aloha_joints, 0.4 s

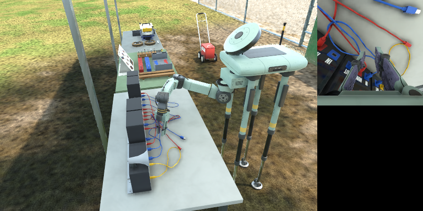R joints 24 105 -81 91 102 -88 19, 743 245 911, 12 14 -98, -77 64 -1, 26. Torso joints 572. Base. Camera 831 1345 1808, -7 -85 -53, -99 12 -7
[0.422, 1.837, -1.414, 1.592, 1.777, -1.538, 0.328, 0.22, 0.572, 0.000, 0.000, 0.000]

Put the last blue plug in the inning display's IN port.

[0.473, 1.782, -1.351, 1.698, 1.827, -1.582, -0.098, 0.22, 0.572, 0.000, 0.000, 0.000]
